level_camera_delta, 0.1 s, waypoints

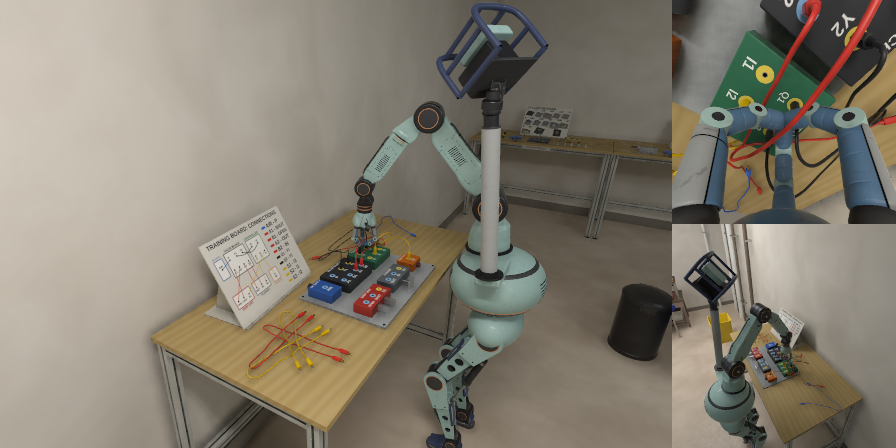R 110 750 1546, 0 100 1, -91 0 42, 0, tips 0 -7 133, 7 4 133, -7 4 133. Base. Camera 1661, 0 39 92, 100 0 0

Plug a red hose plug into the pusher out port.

R500499500500502500500t500502499i496497497m504498497 B500500500
